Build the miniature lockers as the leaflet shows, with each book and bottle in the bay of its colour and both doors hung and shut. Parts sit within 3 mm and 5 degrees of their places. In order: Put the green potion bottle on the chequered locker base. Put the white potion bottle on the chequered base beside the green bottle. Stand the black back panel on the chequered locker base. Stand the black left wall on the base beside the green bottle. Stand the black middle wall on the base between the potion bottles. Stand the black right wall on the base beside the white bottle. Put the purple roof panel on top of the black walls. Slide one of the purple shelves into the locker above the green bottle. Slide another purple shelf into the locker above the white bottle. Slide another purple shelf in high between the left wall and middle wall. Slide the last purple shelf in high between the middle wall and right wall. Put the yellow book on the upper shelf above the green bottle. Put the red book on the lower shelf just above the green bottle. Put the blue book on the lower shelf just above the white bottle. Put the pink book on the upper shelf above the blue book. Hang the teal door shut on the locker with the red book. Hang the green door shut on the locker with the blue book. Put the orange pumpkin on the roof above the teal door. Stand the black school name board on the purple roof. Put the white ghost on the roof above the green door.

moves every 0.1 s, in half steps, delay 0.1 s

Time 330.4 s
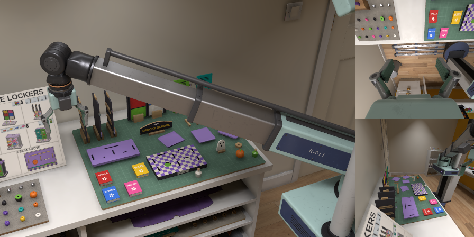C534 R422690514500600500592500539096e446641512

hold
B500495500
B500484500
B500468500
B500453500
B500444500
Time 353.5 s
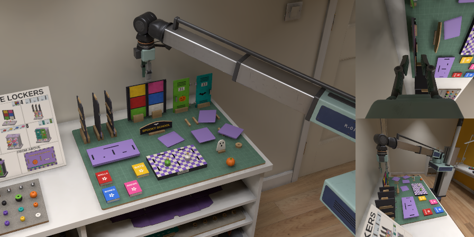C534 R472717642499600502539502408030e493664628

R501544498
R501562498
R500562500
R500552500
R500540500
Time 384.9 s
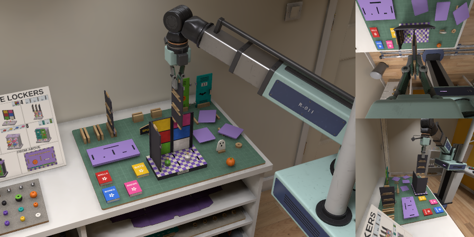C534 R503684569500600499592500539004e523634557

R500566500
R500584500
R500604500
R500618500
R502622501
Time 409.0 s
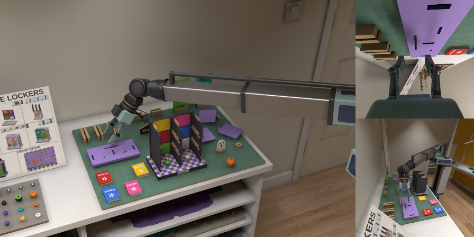C534 R439753588447582478539500408050e493703592

R499532497
R499542497
R498538499
R500528500
R500522500
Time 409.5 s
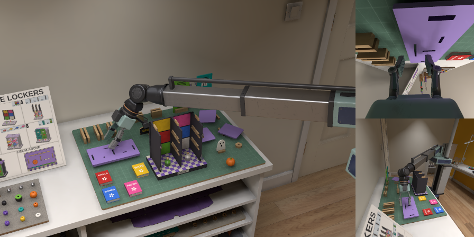C534 R439760587447582478539501408050e493709591

R502516501
R503510499
R504506501
hold
R502504501500500500481
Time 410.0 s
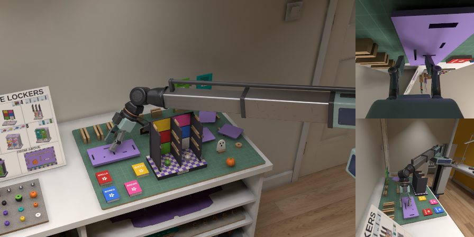C534 R440762587447582478539500408050e493711591

hold
hold
hold
hold
hold
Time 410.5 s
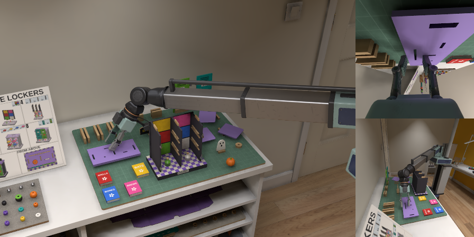C534 R440762588447581478539500408038e493711592

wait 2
R502478501501500498490
R505450503
R519412508
R537392516
R554384520
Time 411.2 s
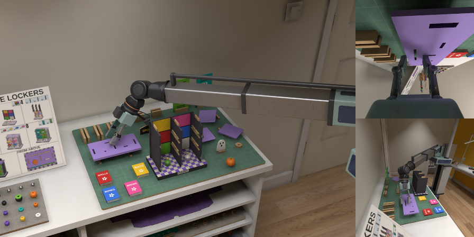C534 R443750589447582478539501408038e496700592

R566386521
R573388517
R580394514
R586400509
R591406505
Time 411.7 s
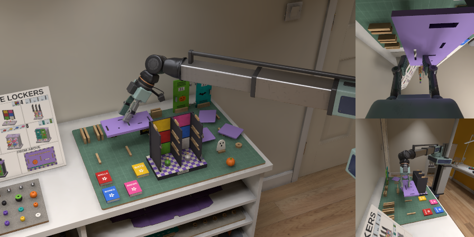C534 R457729592447582478539501408038e508683594

R598414495
R604420487
R611434477
R613448466
R612472454497500501500
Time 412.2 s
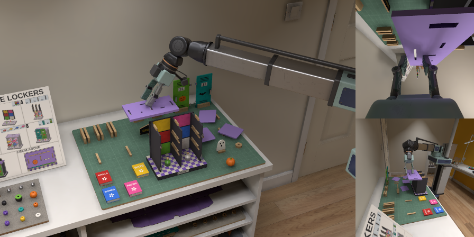C534 R481710589447582478539501408038e534665591

R605490446
R582506452
R554512464
R530514477
R517514485
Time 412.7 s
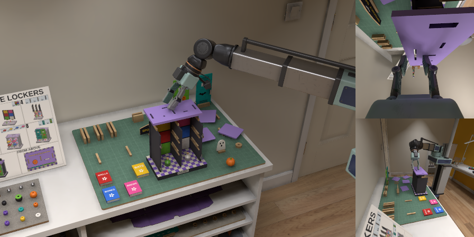C534 R497710580447581478539500408038e549665583

R511512491
R510510492
R508510496
R506510495
hold
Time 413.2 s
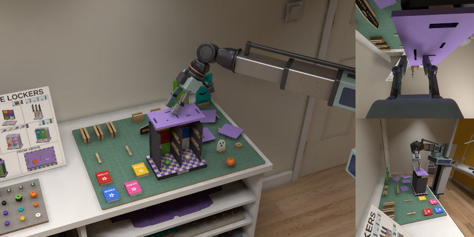C534 R499713578447582477539500408038e552668581

hold
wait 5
R500506500
R501514498
R501518498
R501516498
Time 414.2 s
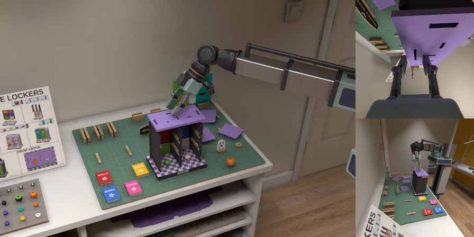C534 R500715578447582477539500408038e553670580

R500514500
R500512500
hold
hold
hold
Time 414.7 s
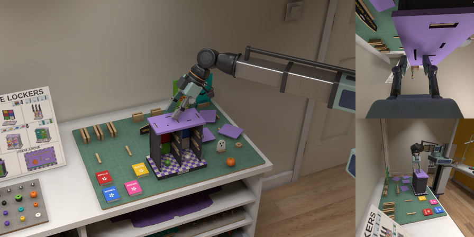C534 R500717578447581477539500408038e553671580

R500502500502500501515
hold
hold
hold
hold
hold
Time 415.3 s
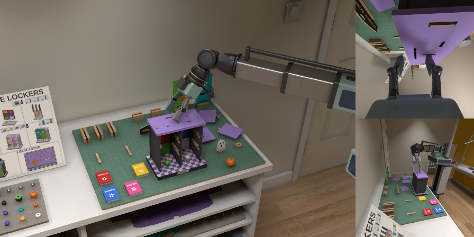C534 R500718578446581478539501408053e553672580

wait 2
R500480500
R500462500
R499458502
R501470503
R500482507
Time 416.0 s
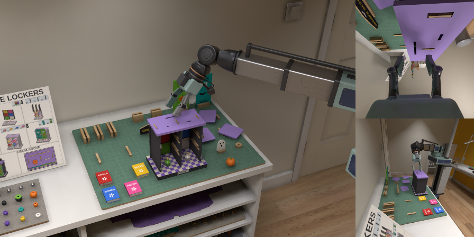C534 R500713578446581478539501408053e553668580

R500486510
R497488515
R494490523498498499535
R485494546
R478504570501498496500
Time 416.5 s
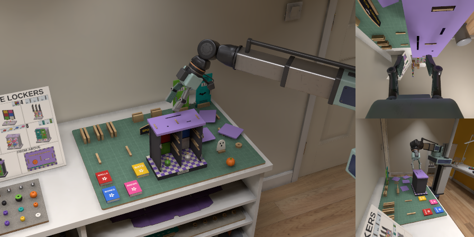C534 R499709580446581478539501408053e552665582

R469534588509494484500
R463568591516490467500
R464600577525484454500
R470618557528482446500
R481630535530480446500
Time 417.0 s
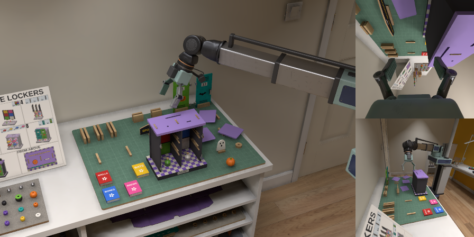C534 R493721598465592482546500411088e532671597

R487636518531482448500
R493638507530484453500
R498632496528484459500
R502614494524488465500
R502590494517490475500
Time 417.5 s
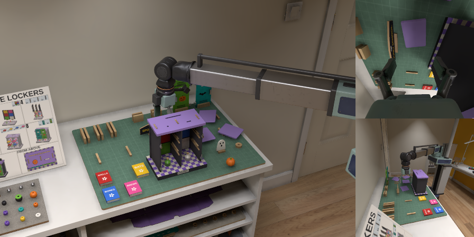C534 R490747601498600499556500417088e514689592

R502554497510494485500
hold
hold
hold
hold
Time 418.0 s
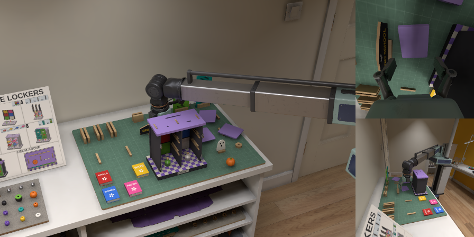C534 R491759601510599507560500420088e508700588

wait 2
R500522500
R500542500
R500552500
R500544500
R500524500
hold
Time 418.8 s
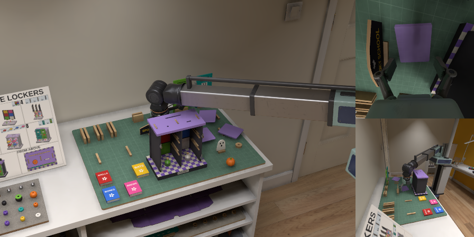C534 R491767601510599507560500420088e508707588

hold
R500500500502500501476
hold
hold
hold
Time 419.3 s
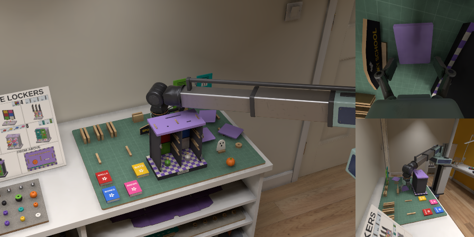C534 R491767601509599508560500420073e508707587

hold
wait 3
R502476501501498498500
R501446503501494498500
R498408506500488500500
R497384508500484500500
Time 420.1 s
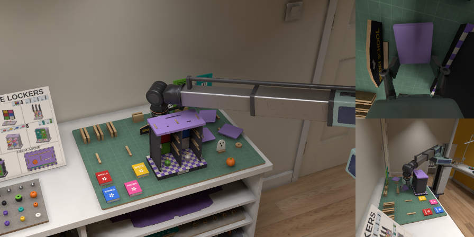C534 R491764601510599508561500421073e508704587

R498372506500478500500
R500368500500476500500
R505368489500472500500
R509370477500472500500
R515376461500470500500
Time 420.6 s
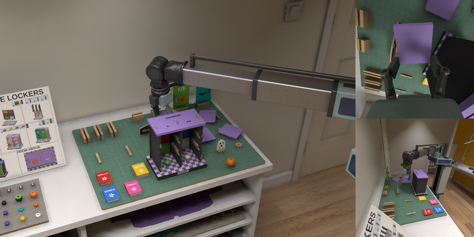C534 R491738601508599509572501431073e509681587

R519384445500468500500
R525398425498466499500
R531410410500466500500
R535428397500466500500
R536442389500464500500
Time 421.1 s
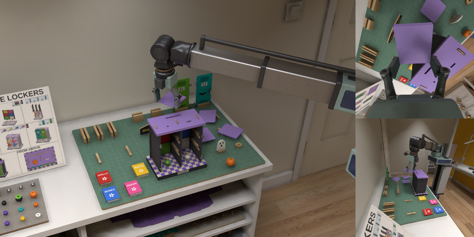C534 R495714589506599511587500450073e515659575

R539464381498464499500
R538478375498464499500
R538498375500464500500
R538514375500464500500
R535534379500464500500
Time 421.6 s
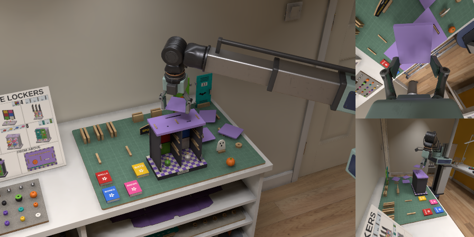C534 R503705563503599512597501475073e525652551

R533550382498462499500
R528568393498462499500
R523584404500462500500
R515600423500462500500
R507614441499462502500
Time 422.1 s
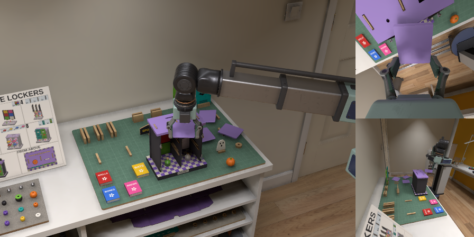C534 R510719537499599513600500506073e535666526

R498622467497462501500
R491624489497464501500
R484608509500468500500
R482586522500474500500
R486554524500482500500
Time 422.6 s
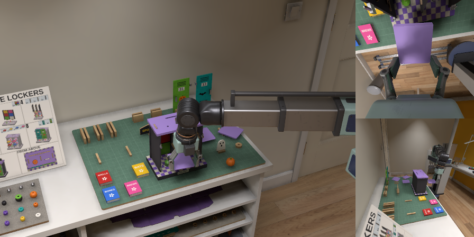C534 R509742532496599511595500530073e536684524

R489532519500488500500
hold
R498506503
hold
hold
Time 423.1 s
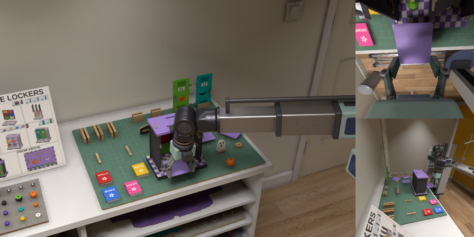C534 R507750535495599511592500539073e534691527

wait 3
R496498509
R493498517500498500500
R489500526
R490500529
R487500533
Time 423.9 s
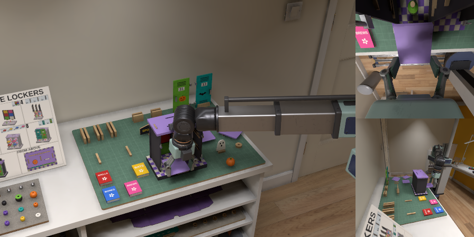C534 R506749537495599511592500539073e533691529

R485500536
R484500537
R484500537
R489500526
R494500513
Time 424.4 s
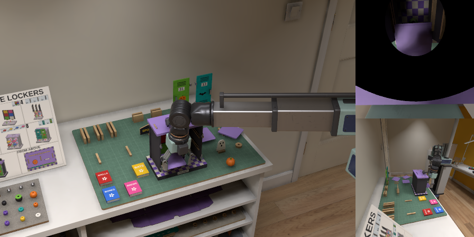C534 R503749545495599511592500539073e530691536

hold
hold
R500500500500500500511
hold
hold
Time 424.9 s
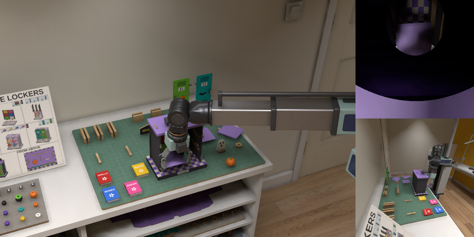C534 R502749547495599511592500539083e529691537

hold
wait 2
R503502492511500505500
R506504485520500509500
R510506475530500513500
R512506476531500514500
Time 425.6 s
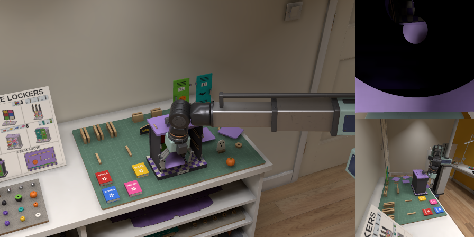C534 R502750545492598518592500539084e532692531

R512508476531500514500
R510506478528500512500
R507504483519500508500
hold
hold
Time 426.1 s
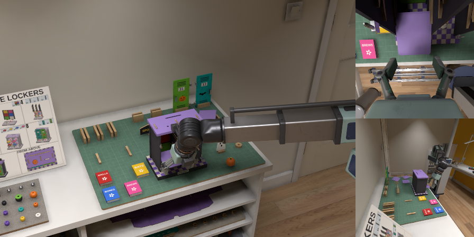C534 R505751541484592537592500540084e539696519

R500500500502500501460
hold
hold
hold
hold
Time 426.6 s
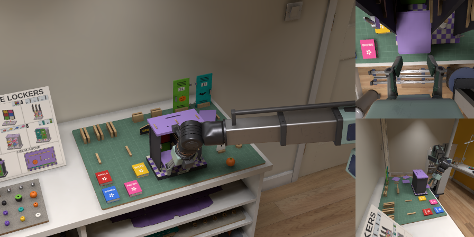C534 R505751540483591538592501540048e539696518

hold
R498500503
R493500517
R487500530
R482500541
R479500544
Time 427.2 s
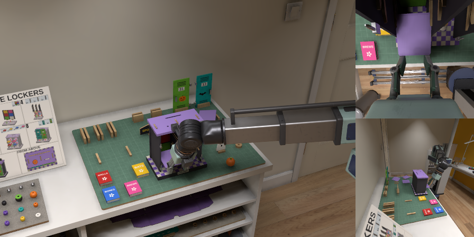C534 R504751543483591537592500540044e538696520

R480500547
R482498544
R488498528
hold
R499500504
